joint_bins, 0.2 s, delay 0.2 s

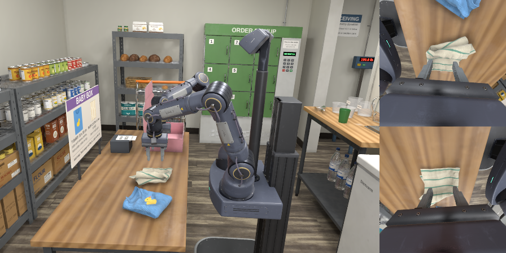R joints 4 35 43 94 -31 67 -43, 440 -26 132, -1 21 -98, -100 -3 1, 50. L joints -3 22 17 100 -15 63 -62, 437 109 133, 0 -21 -98, 100 3 0, 50. Torso joints 416. Base. Camera 251 1308 666, 3 -95 -30, -100 -4 4

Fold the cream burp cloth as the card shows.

122 134 122 124 121 129 131 105 128 130 125 123 128 130 135 109 128 128 128 128
